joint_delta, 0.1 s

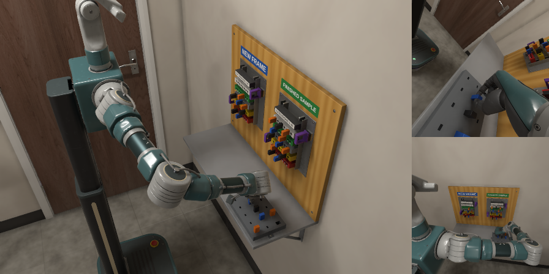R joints 50 77 -75 87 127 -55 -111, 457 -358 951, 26 2 -97, -6 100 0, 0, tips 15 36 124, 16 56 125, 6 44 67, -10 40 59, -21 40 53. Torso joints 836. Base. Camera 10 -1183 1974, 26 74 -62, 94 -35 -3

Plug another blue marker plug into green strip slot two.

R510520503536473512538501t502516495i503484494m500500498r500500499l500501499 B500500500
